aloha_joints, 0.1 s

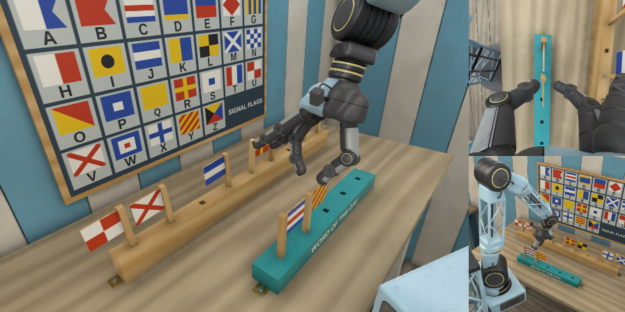R joints 21 1 31 139 28 44 -35, 417 157 185, -7 33 -94, 92 40 7, 25, tips 0 -25 175, 30 123 158, 0 23 178, -30 122 159. Torso joints 507. Base. Camera 8 474 476, 83 -31 -46, -37 -93 -4
[0.370, 0.024, 0.546, 2.425, 0.493, 0.771, -0.614, 0.16, 0.000, -0.025, 0.175, 0.030, 0.123, 0.158, 0.000, 0.023, 0.178, -0.030, 0.122, 0.159, 0.507, 0.000, 0.000, 0.000]

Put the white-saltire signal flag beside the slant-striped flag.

[0.396, 0.046, 0.514, 2.359, 0.452, 0.834, -0.624, 0.17, 0.000, -0.025, 0.175, 0.030, 0.125, 0.157, 0.000, 0.023, 0.178, -0.030, 0.126, 0.156, 0.507, 0.000, 0.000, 0.000]
